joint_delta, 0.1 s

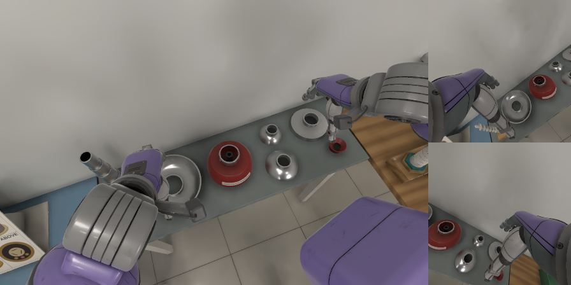R joints 152 32 -78 97 -98 97 -117, 547 -80 354, 0 0 -100, 100 0 0, 96, tips 15 -12 123, 21 106 124, 4 106 125, -13 107 122. L joints 157 65 -74 106 91 -102 41, 474 284 382, 0 0 -100, -100 0 0, 96, tips 15 12 123, 21 -106 124, 4 -106 125, -13 -107 122. Torso joints 283. Base. Camera 302 192 825, 46 -5 -88, -25 -97 -8

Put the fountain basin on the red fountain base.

R499501500499500499498500 L500498499499499500501500 B467532480
